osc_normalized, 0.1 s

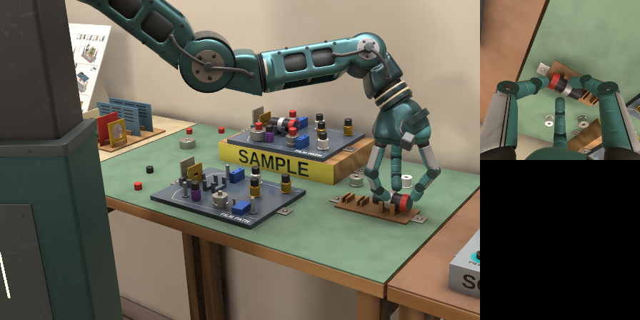R 158 -558 49, -1 0 -100, 50 87 0, 40, tips 0 -29 151, 23 13 151, -24 14 151. Base. Camera -840 -434 480, 93 14 -35, 13 -99 -6

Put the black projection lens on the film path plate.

[0.001, 0.000, -0.017, 0.000, 0.000, 0.000, 0.40, 0.000, -0.019, 0.008, 0.028, 0.020, 0.006, -0.023, 0.018, 0.011, 0.000, 0.000, 0.000]
